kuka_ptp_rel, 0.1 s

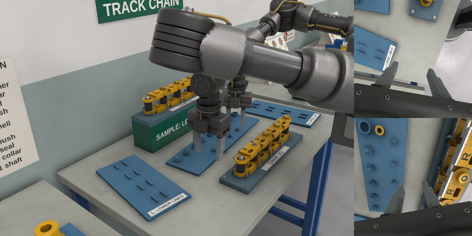R joints 102 0 -114 91 -65 12 68, 506 -21 135, 0 1 -100, -92 -38 0, 39. L joints 118 47 -119 132 -72 8 80, 408 309 203, 0 0 -100, -100 3 0, 64. Torso joints 806. Base. Camera -21 951 667, 58 -70 -42, -78 -63 -4

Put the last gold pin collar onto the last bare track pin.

R: PTP_REL {A1 -0.59, A2 0.85, A3 -2.38, A4 -3.19, A5 1.42, A6 0.80, A7 -7.96}
R: GRIP(37.7)
